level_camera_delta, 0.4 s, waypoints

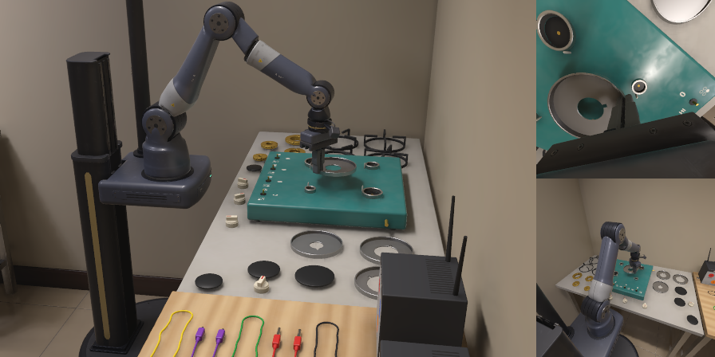R 144 685 1722, -1 100 -1, -74 -1 -67, 3. Base. Camera 1650, 0 38 92, 100 0 0

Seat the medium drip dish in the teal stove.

R582495624501531499497 B500500500
